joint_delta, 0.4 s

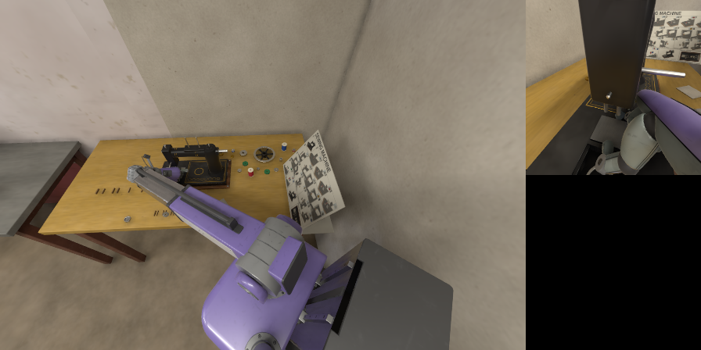R joints -1 74 258 -47 -91 163, 747 -159 836, 35 -47 -81, -80 -60 0, 18, tips 18 20 106, 17 74 105, 7 32 70, -8 29 64, -17 30 56. Torso joints 697. Base. Head -55 53. Camera -1 110 1669, 34 -49 -80, -82 -57 0

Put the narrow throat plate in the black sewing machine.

R500503487508516492507t499496501i499505501m499503513r499501510l500500508 B500500500
